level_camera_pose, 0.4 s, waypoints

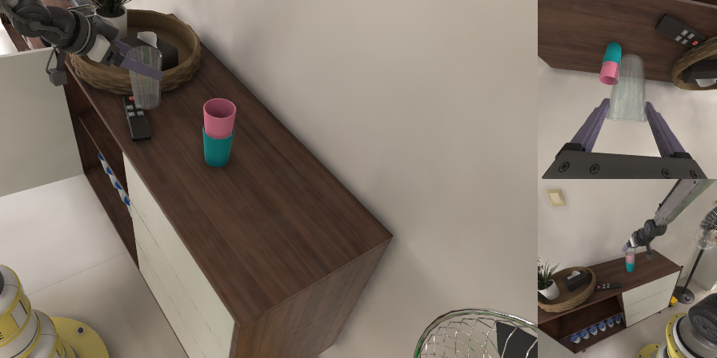R -172 528 774, 61 62 49, -62 0 78, 63. Camera 1089, 9 72 68, 99 -13 0
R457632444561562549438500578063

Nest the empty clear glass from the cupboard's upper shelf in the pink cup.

R490631451566562542446500584057
